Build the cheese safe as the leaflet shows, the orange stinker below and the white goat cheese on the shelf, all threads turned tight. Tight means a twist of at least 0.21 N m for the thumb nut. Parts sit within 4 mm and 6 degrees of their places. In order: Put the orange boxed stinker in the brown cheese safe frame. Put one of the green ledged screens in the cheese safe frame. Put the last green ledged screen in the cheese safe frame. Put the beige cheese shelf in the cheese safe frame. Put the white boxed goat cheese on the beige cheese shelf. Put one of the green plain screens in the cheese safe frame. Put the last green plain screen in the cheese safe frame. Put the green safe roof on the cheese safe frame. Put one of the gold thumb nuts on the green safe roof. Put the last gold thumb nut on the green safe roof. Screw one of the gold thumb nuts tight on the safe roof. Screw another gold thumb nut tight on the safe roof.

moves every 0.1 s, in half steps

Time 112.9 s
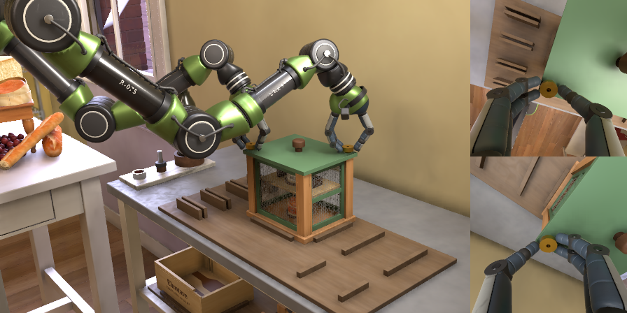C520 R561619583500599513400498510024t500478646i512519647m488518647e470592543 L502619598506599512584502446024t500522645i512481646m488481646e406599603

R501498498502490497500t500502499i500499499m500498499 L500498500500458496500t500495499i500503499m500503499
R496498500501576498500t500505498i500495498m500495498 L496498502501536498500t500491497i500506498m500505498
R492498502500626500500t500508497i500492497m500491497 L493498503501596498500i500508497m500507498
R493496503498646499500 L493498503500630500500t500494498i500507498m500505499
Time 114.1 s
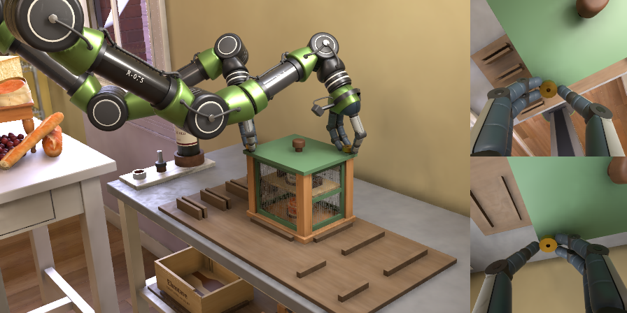C520 R562619584511599509443499582024t500478645i512519646m488518646e473586551 L503619598513599503516501401024t500522645i512481646m488481646e411594608

R498496496498350499500 L498498496500354500500
R499498497499348497500t500502500i500498500m500498500 L499498497499350497500t500497501i500503501m500502501
R500498500501348498500t500508498i500494499m500493499 L501498498501348498500t500497501
R503498499502398497500t500502500i500497500m500498500 L503498499500388496500t500497501
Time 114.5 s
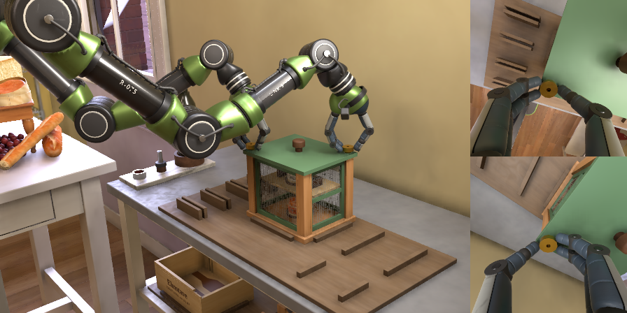C520 R561619583500599513400499510023t500478645i512519646m488518646e470592543 L502619598506599512584501446023t500522645i512481647m488481647e406599603

R500498500502490497500t500501500i500499500 L500496500500458496500t500498499i500501499m500501499
R496498500501576498500t500505499i500496499m500497499 L495498501501536498500t500494497i500505497m500504498
R492498502500628500500t500510496i500491497m500492497 L493498503501598498500t500492497i500507497m500506498
R493498503500646500500t500511496m500491497 L493498503500632500500
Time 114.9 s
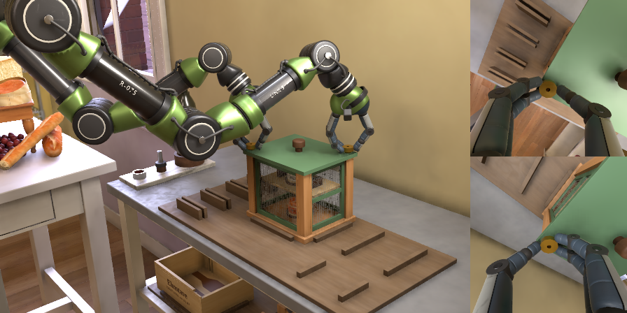C520 R561619583502599514403499525020t500480645i512517646m488517646e470592544 L503619598506599512585501448020t500520645i512482646m488483646e405600603

R495496501498652499500t500512496i500492497m500491497 L493498503498648499500t500490496i500507498m500505498
R495496501498654499500t500511497m500492498 L493496503498652499500t500490496m500506498
R493496503497656498500 L495496504498654499500t500489496i500509498m500507498
R495494501t500505498i500496499m500496499 L496496502496614500500t500495499i500504499m500504499
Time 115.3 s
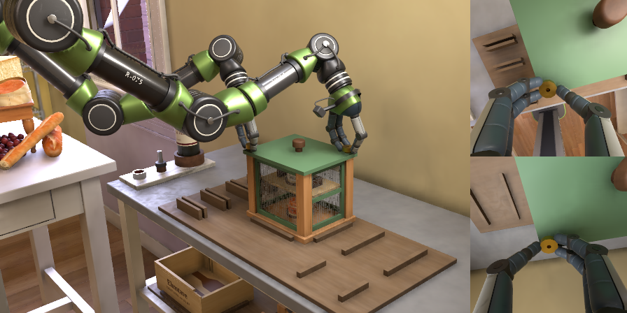C520 R561619583512599508455498589019t500481645i512517646m488516646e474583552 L502619598514599504518502402019t500519644i512482646m488483646e411595608

R496496500497514498500t500500499i500500501m500500499 L497496501496544500500t500500501i500500499m500500501
R498496499498428499500t500499500i500502500m500502500 L498496499497466501500t500502500i500498500m500499500
R497496498498376499500t500498500i500503500m500504500 L497496498500406500500t500503500i500497500m500497500
R498496496498356499500i500503500 L498498496500370500500i500497500
